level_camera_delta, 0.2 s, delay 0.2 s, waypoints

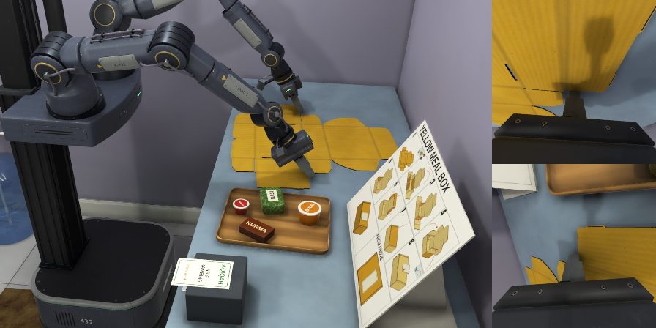R 194 776 1205, 58 81 -1, -81 58 1, 0. L 204 778 1628, 47 89 -1, 2 0 100, 0. Base. Camera 1593, 1 53 85, 100 -2 0

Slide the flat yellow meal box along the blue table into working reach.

R418503506501505528501 L437502504501506520500 B500500500
